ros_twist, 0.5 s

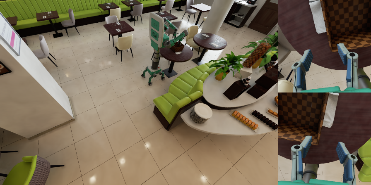R 528 -125 996, 1 0 -100, -17 -98 0, 58. L 575 137 996, 0 0 -100, -18 -98 0, 58. Base. Camera -1587 -1870 2427, 32 52 -79, 87 -50 2

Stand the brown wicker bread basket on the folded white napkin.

right_twist: {linear: {x: -0.152, y: -0.029, z: 0.056}, angular: {x: 0.00, y: 0.00, z: 0.00}}
right_gripper: {position: 0.058}
left_twist: {linear: {x: -0.132, y: 0.080, z: 0.056}, angular: {x: 0.00, y: 0.00, z: 0.00}}
left_gripper: {position: 0.058}
cmd_vel: {linear: {x: 0.000, y: 0.000}, angular: {z: 0.000}}
